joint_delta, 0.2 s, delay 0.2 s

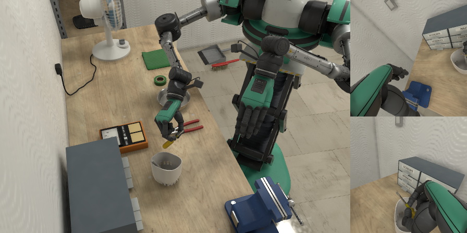R joints 71 46 -73 90 40 -46 83, 656 -146 182, 31 45 -84, 93 -31 17, 0, tips 18 36 106, 19 53 108, 7 44 64, -10 42 57, -22 41 52. L joints 85 21 -59 82 49 -94 48, 593 61 327, 0 0 -100, -100 0 0, 96, tips 15 12 123, 21 -106 124, 4 -106 125, -13 -107 122, -28 -104 102. Torso joints 350. Camera 1282 211 1011, -62 -35 -70, -48 88 -2

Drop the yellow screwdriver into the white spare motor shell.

R474442555448434464674501t500503498i501497498m500500501r500499500l500500500
